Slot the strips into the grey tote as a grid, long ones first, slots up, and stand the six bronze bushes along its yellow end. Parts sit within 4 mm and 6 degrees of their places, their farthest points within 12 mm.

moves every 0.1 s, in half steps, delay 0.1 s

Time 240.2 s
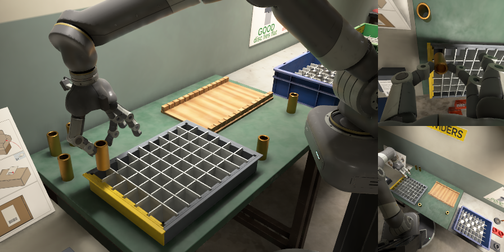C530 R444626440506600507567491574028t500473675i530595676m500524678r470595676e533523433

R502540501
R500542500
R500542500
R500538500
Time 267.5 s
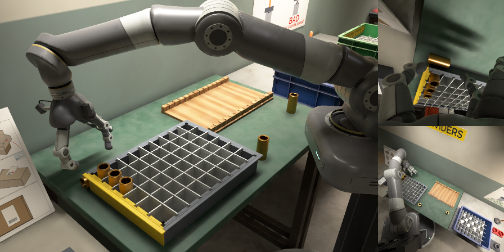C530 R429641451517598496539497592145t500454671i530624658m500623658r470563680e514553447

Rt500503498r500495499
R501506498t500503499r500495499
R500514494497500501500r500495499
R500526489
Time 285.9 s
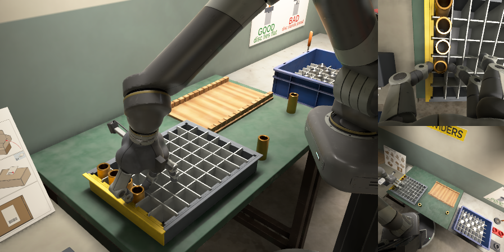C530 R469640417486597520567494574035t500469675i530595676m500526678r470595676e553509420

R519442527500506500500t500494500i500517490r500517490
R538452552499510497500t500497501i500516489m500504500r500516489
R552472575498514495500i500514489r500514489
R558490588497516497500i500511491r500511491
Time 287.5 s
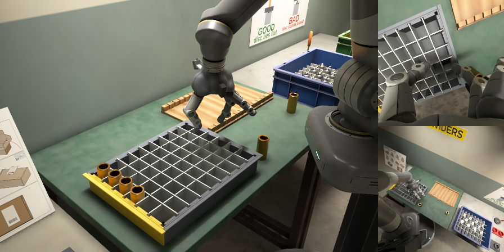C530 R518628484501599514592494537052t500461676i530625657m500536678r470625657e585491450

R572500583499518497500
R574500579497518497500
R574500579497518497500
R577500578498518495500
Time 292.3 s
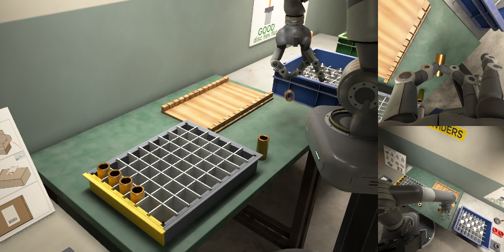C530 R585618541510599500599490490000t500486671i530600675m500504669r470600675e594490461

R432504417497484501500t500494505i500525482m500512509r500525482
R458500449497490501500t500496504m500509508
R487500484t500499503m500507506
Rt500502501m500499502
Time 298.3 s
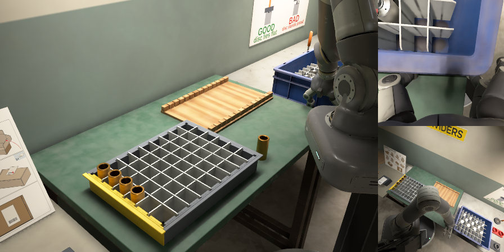C530 R634663562524594524575498434092t500442675i530624657m500557678r470625657e592510508

R500500500
hold
Rt500503501m500496500
Rt500504501m500495500
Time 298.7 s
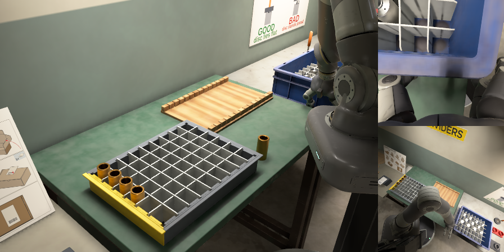C530 R634663562524594524575498434091t500442676i530624657m500556678r470625657e592510508

Rt500505500
Rt500504500m500495500
Rt500504500m500495500
Rt500505500m500495500
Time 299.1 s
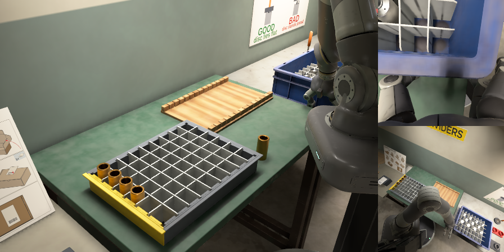C530 R634663562524594524575498434080t500447676i530624657m500550678r470625657e592510508

Rm500495500
Rt500505500m500495500
Rt500505500m500495500
Rt500505500m500495500
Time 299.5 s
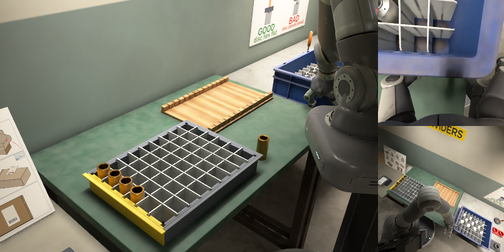C530 R634663562524594524575498434070t500452676i530624657m500544678r470625657e592510508

Rt500505500m500495500
Rt500505500m500495500
Rt500505500m500495500
Rt500499500m500495500
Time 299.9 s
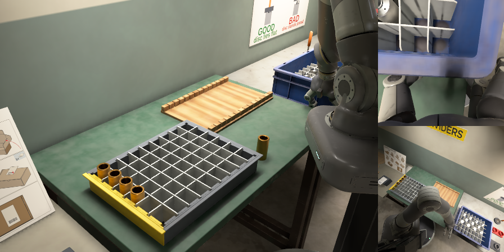C530 R634663562524594524575498434060t500456676i530624657m500539678r470625657e592510508

Rm500494500
Rt500509498i500498502m500487497r500497503
Rt500520496i500495505m500475492r500493506
Rt500528493i500493506m500464487r500493506
Ri500492506r500492506
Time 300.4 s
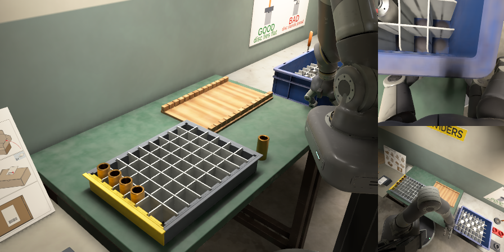C530 R634663562524594524575498434055t500459675i530622659m500537678r470621660e592510508

Rt500525494i500492506m500461486r500492506
Rt500523495i500492506m500460485r500492506
Ri500492505r500492505
Ri500492505m500460485r500492505
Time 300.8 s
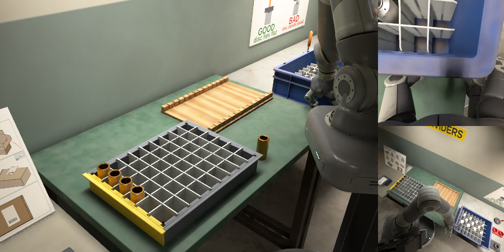C530 R634663562524594524575498434053t500462675i530612667m500538679r470612667e591510508

Ri500492505r500492505
Ri500492505r500492505
Ri500492505r500492504
hold
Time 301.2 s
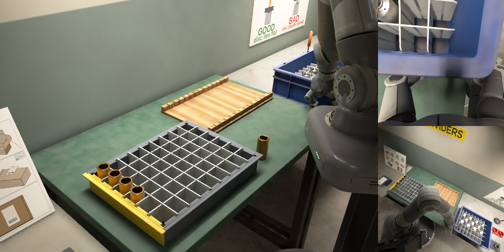C530 R634663562524594524575498434053t500462675i530602673m500538679r470602673e591510508

hold
R499490497i500499500r500496501
R499480497
R498470499
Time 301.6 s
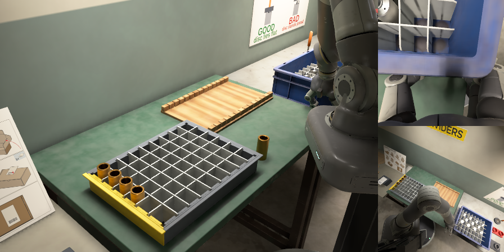C530 R633662561524594524575498434053t500462675i530598676m500538679r470596676e591509506

R497462497t500521495i500498500
R488454491499502502500
R476452484497502503500i500497501m500460484
R457462472492502503500
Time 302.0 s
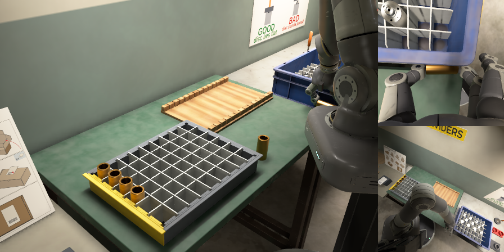C530 R632653560523595523574498433053t500462675i530596676m500538679r470594676e587504497

R440476461490504504500e464484455
R428486458486504507500e472486461
R426492458485502511500e482490469
R423500461482502512500e491494479
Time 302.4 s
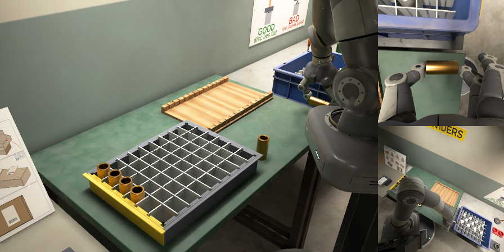C530 R618649552519597515573496432053t500462675i530594676m500538679r470594676e581501488

R424506463481500514500e499498491
R427508467483500515500
R435510470485500516500
R447516477488500513500
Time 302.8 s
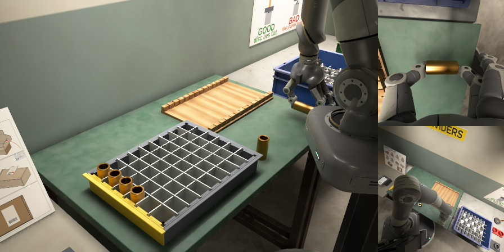C530 R602650543509600502573495432053t500462675i530594676m500538679r470594676e580501487

R465520486490500509500
R483520493
R494516498
R501508498
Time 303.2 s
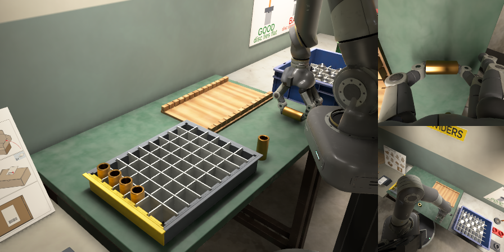C530 R595655541504600497573495432053t500462675i530594676m500538679r470594676e579503491

hold
hold
hold
R498500499t500510498m500478494
Rt500501500m500499500
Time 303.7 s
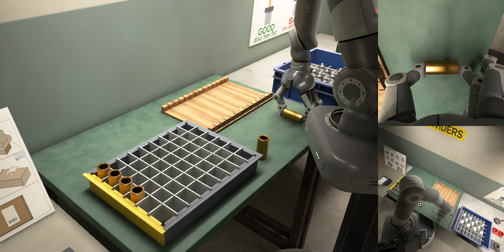C530 R595655540503600497573495432053t500462675i530594676m500538679r470594676e579503491

R500498500t500498500m500502500
Rt500497500m500503500
Rt500496500m500503500
Rt500492500i500509496m500507499r500509496
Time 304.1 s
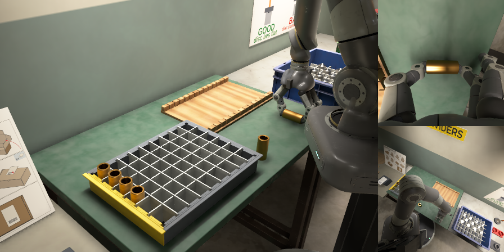C530 R595655540503600497573495432059t500459675i530594676m500542679r470594676e579503491

Rt500481500i500517491m500516498r500519490
Rt500481501i500517491m500520498r500518490
Ri500516489m500513499r500516490
Ri500514489m500505500r500513491
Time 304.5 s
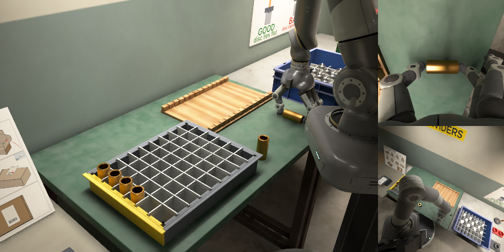C530 R595655540503600497573495432092t500443676i530611668m500558678r470611667e579503491

Ri500511491r500511492
Ri500508494
Rr500503497
R501500498
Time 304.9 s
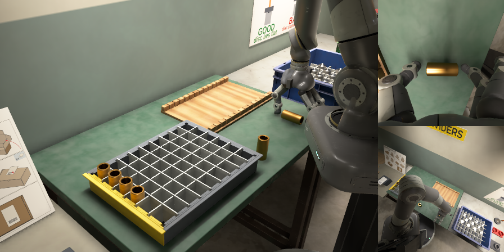C530 R595655540503600497573495432098t500439676i530624657m500560678r470623658e579503491

Rr500502498
R503500499r500504497
R503500499
Rr500502498
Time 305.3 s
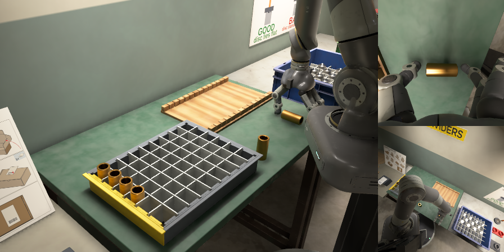C530 R595655540503600497573495432098t500439676i530625657m500560678r470624658e579503491

hold
hold
R500486500t500508500m500491500
R500470500t500511500m500488500
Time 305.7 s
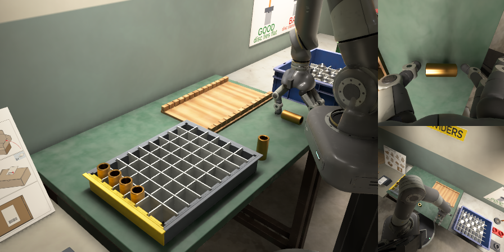C530 R596654540504600497573495432096t500440676i530624657m500559678r470625657e580502490

R501450498500496500500t500511500m500488500
R501440498500492500500m500488500
R501456498500482500500t500506500m500488500
R501482496498472499500t500511500m500490500
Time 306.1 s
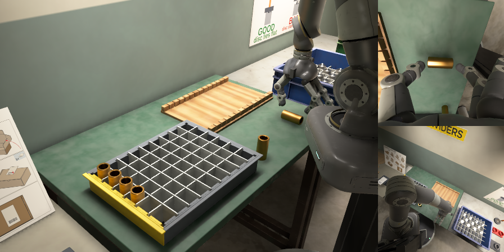C530 R596643540503600498578496438070t500450676i530624657m500543678r470625657e584497481

R502498494498468499500t500511500m500495500
R502502494499466497500t500502500m500497500
R502500494499466497500t500508498i500498502m500484497r500496504
R502500494500466500500t500503499i500500499m500496499r500499500
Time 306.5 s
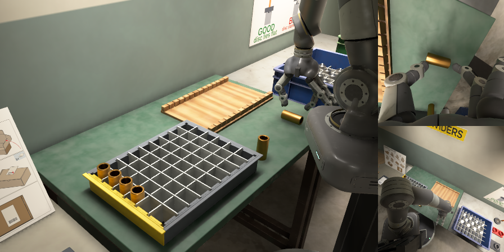C530 R596643539506600498591494460054t500458676i530624658m500535678r470624657e585496480

R504502495500466500500t500512498i500498502m500487497r500496503
R504502495499466497500t500501501i500502498m500507502r500502498
R502500494499468497500i500504496
R502500494500468500500i500504497
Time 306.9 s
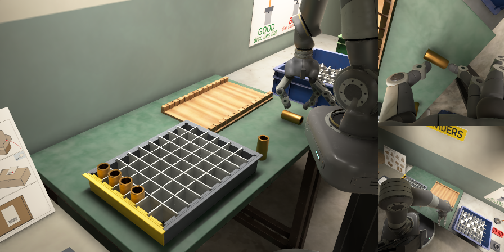C530 R597644538507600499599493485046t500463676i530622659m500533678r470624658e587496479

R502500494500466500500i500504497
R502500494501466498500i500502498
R502500494501466498500
R503500493500466500500
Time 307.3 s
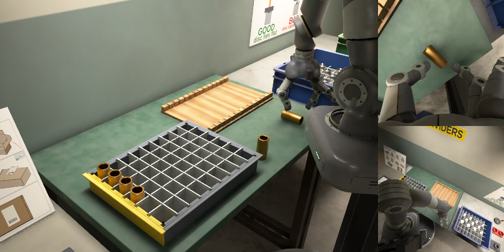C530 R597644536508600501599492511051t500462676i530623658m500536678r470624657e589495477

R504500495500468500500i500502498
R504500495501468498500
R502502494501466498500
R502502494501466498500
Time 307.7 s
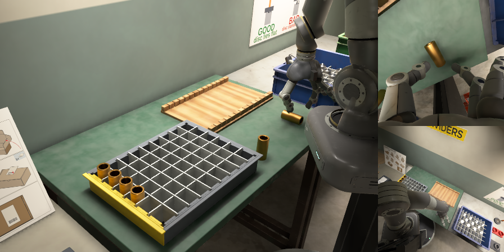C530 R598644535508600504593491536051t500462676i530622659m500536678r470624657e591494476

R504500495501468498500
R502500494500468500500
R503500493500466500500
R503500493501468498500
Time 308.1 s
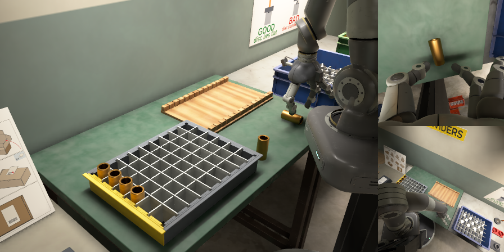C530 R599644534507600506580491559051t500462676i530622659m500536678r470624657e593493474

R502500494501472498500
R501500496500476500500
R503500499500484500500
R503500499500492500500
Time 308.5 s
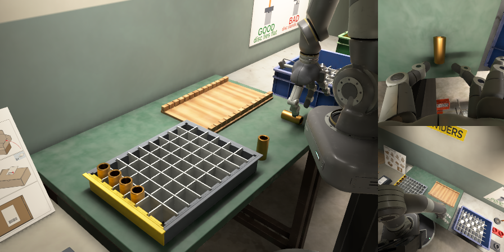C530 R599644533507599507568490572051t500462676i530622659m500536678r470624657e595493473

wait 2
R500500500500500500500
hold
R500504500t500505500m500495500
R500518500m500494500
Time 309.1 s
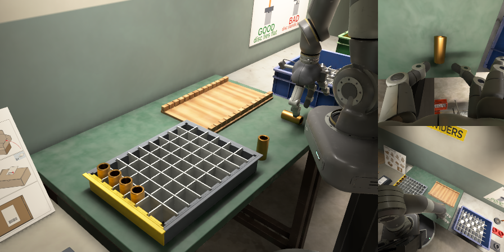C530 R599644533507599508567490573050t500462676i530622659m500535678r470624657e594493474

R499532502t500505500
R499540502t500505500m500494500e489514545
R500540500t500505500m500494500e491516544
R503532499t500505500m500494500e493514534
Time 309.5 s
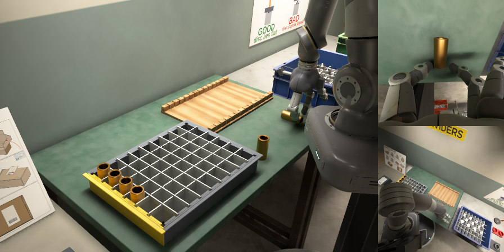C530 R599652533507600507567490573036t500469676i530622659m500528678r470624657e592496483

R500520500t500505500m500494500e496510520
R500508500t500501500m500494500e499504508
R500502500t500502499i500502498m500495498e499500502
Rt500505498i500499500m500490496r500495504
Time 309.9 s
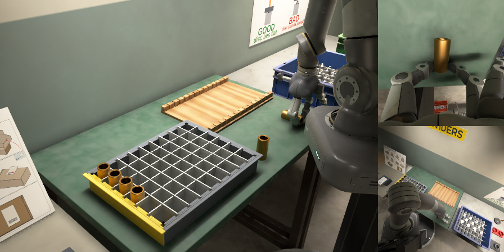C530 R599655533507599508567490573031t500471676i530622659m500525679r470624657e591497485

Rt500510497i500495504m500485494r500493506
Ri500493506r500492506
Rt500510497i500494505r500492506
Ri500495503r500492506
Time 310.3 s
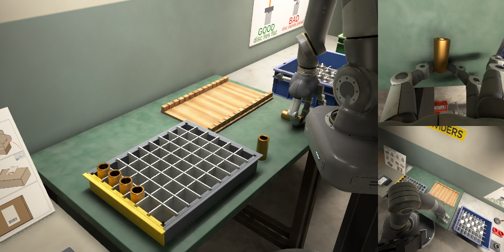C530 R599655533507599507567490573029t500472676i530614666m500524678r470616664e591497485

R500498500i500495503r500492505
R497490503m500485495r500492505
R494480504i500501499r500492505
R493476508r500492505
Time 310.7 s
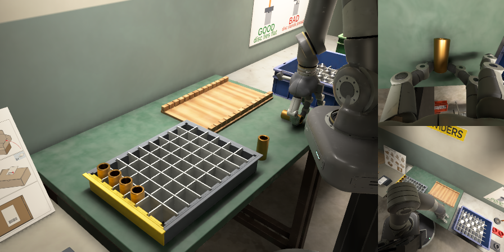C530 R599653534507599508567490573029t500472676i530603673m500524678r470606670e591497483

R491476507r500492505
R490478509r500491504
R490480509
R489482511
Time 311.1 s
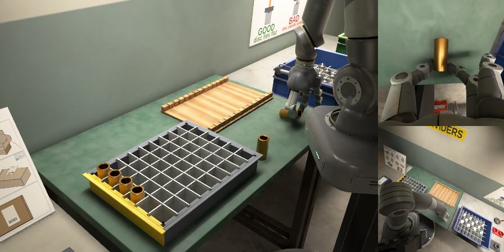C530 R597649536507599507567490573029t500472676i530602674m500524678r470596675e591495479

R487484512
R486484514
R486486514
R486488514
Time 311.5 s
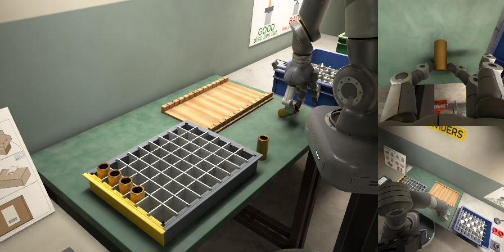C530 R594645539507599507567490573029t500472676i530602674m500524678r470595676e591495478

R484490513
R483490515
R483492515
R483494515
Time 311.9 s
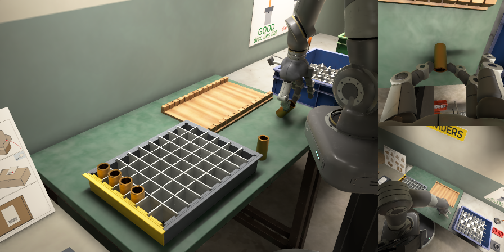C530 R590643542507599507567490573029t500472676i530602674m500524678r470595676e590495478

R483496517
R483498517
R483500515
R483502515
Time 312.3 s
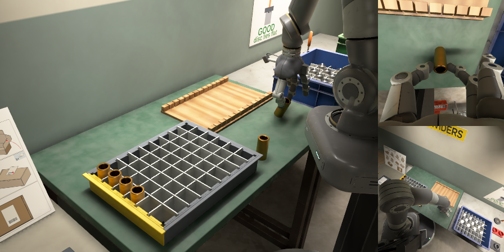C530 R587643545507599507567490573029t500472676i530602674m500524678r470595676e588496480

R484504513
R490504509
hold
hold
